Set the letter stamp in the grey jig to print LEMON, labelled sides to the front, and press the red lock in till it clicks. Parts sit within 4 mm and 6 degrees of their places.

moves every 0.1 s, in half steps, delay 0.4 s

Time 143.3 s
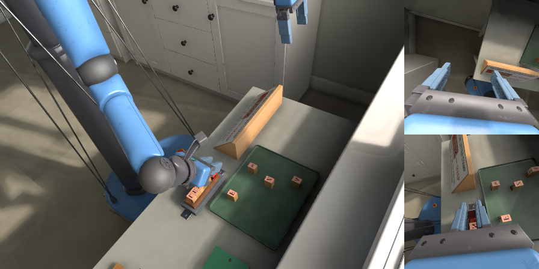C549 R481669366544571555578500438021e417606401 L547630447514599491442501419094e468591483

R498504497
R499506498
R498508501
R498510501
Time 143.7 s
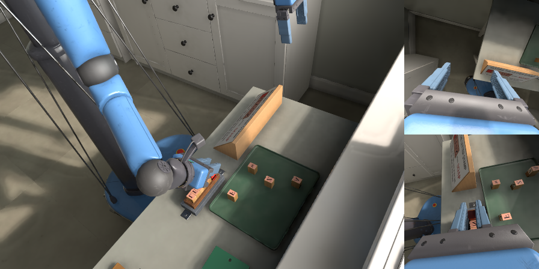C549 R479670365544570556579499438021e418606401 L547630447514599491442501419094e468591483

R500510500
R500508500
hold
R500502500
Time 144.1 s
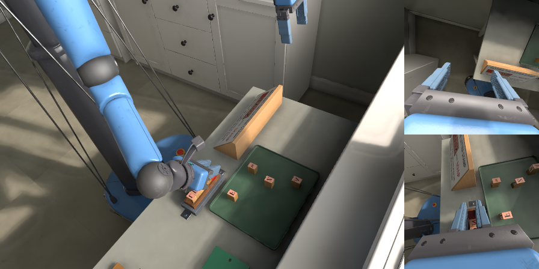C549 R479671365544570556579499438021e418606400 L547630447514599491442501419094e468591483

hold
hold
R499504498
R499508498
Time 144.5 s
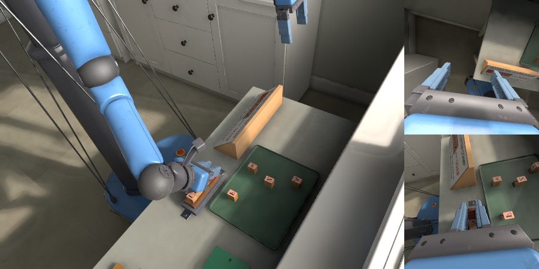C549 R479673365544570556579500438021e418606400 L547630447514599491442501419094e468591484

R499512498
R500518500
R500522500
R499522498
hold
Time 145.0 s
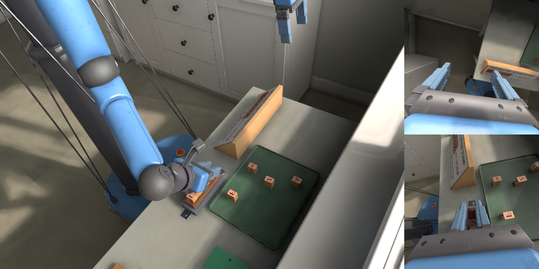C549 R479673365544570556579499438021e418606399 L547630447514599491442501419094e468591483

hold
R499512498
R497502499498500504510
hold
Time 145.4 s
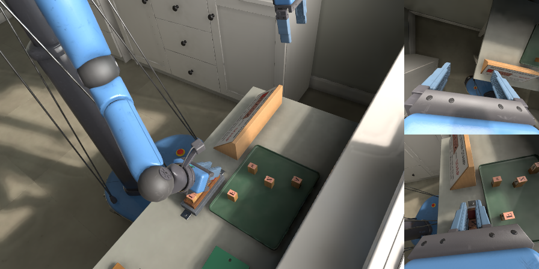C549 R479674365545569556579499438021e419606398 L547630448514599490442500419094e468591484

R497500499
hold
hold
R501492502
R502484499
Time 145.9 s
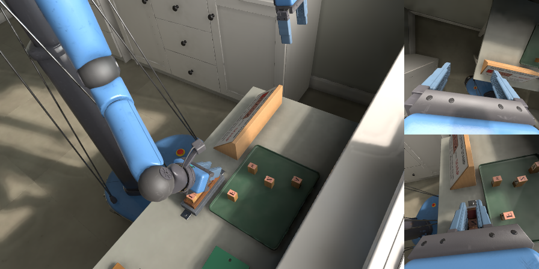C549 R479674365544570556579499438030e418606399 L548630447514599491442501419094e468591483

R502476499
R500472500500500500529
R498468501
R498466501
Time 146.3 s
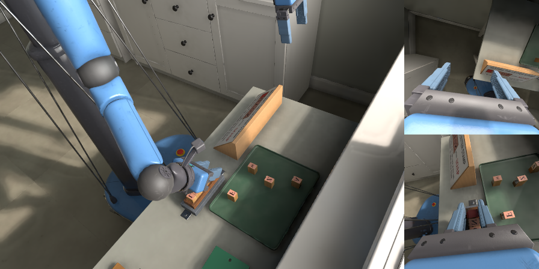C549 R479673365544570556579499438031e418606400 L547630447514599491442501419094e468591483

R500472500
R500482500
R500490500
hold
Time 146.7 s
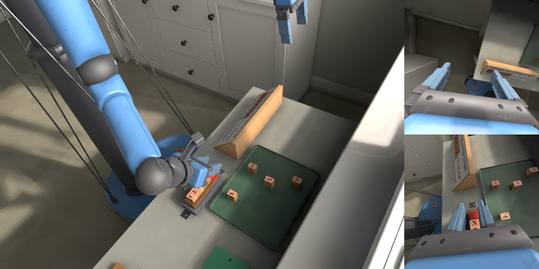C549 R479667365544571555579499438031e417606401 L547630447514599491442501419094e468591483

hold
hold
hold
hold
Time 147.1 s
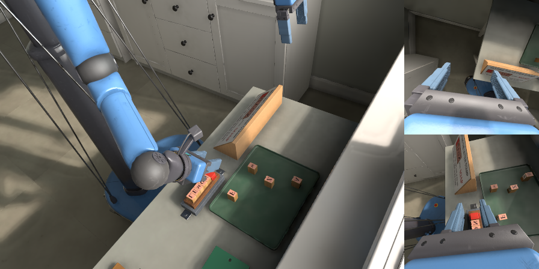C549 R479663365544571555579499438038e417605402 L547630447514599491442501419094e468591483

hold
hold
hold
hold
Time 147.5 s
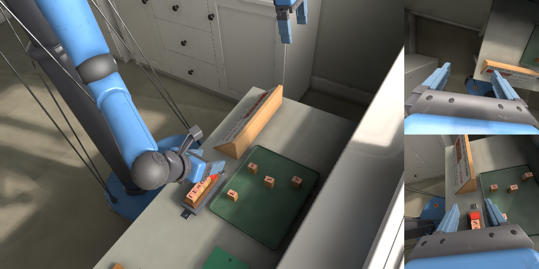C549 R479662365544571556579499438060e417605402 L547630447514599491442501419094e468591483

hold
hold
hold
hold
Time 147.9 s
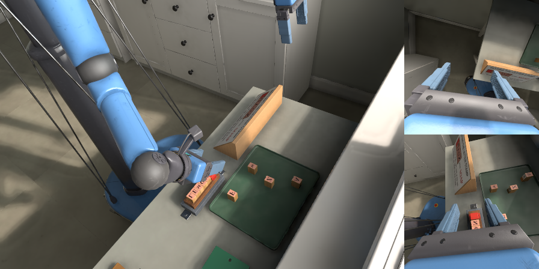C549 R479662365544571556579499438060e417605402 L547630447514599491442501419094e468591483

done
